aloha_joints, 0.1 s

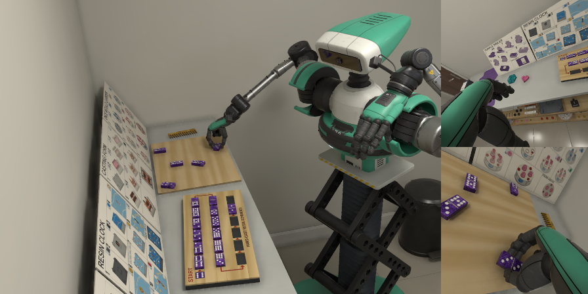R joints 81 131 -105 129 40 -46 75, 240 -570 25, 2 -1 -100, 62 -79 2, 21, tips 15 30 124, 24 65 125, 6 65 125, -10 40 64, -21 39 58. L joints 115 84 -54 119 97 -107 37, 340 332 419, 3 -1 -100, -100 -1 -3, 96, tips 15 12 123, 21 -106 124, 4 -106 125, -13 -107 122, -28 -104 102. Torso joints 289. Base. Camera 1195 1042 992, -46 -76 -46, -84 54 -7
[2.004, 1.459, -0.939, 2.085, 1.695, -1.860, 0.644, 1.00, 0.015, 0.012, 0.123, 0.021, -0.106, 0.124, 0.004, -0.106, 0.125, -0.013, -0.107, 0.122, -0.028, -0.104, 0.102, 1.420, 2.287, -1.837, 2.250, 0.693, -0.807, 1.307, 0.22, 0.015, 0.030, 0.124, 0.024, 0.065, 0.125, 0.006, 0.065, 0.125, -0.010, 0.040, 0.064, -0.021, 0.039, 0.058, 0.289, 0.000, 0.000, 0.000]

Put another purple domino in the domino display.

[2.004, 1.460, -0.939, 2.085, 1.695, -1.859, 0.643, 1.00, 0.015, 0.012, 0.123, 0.021, -0.106, 0.124, 0.004, -0.106, 0.125, -0.013, -0.107, 0.122, -0.028, -0.104, 0.102, 1.415, 2.294, -1.820, 2.256, 0.711, -0.812, 1.296, 0.06, 0.017, 0.051, 0.118, 0.022, 0.054, 0.122, 0.006, 0.054, 0.121, -0.010, 0.040, 0.061, -0.020, 0.040, 0.055, 0.289, 0.000, 0.000, 0.000]
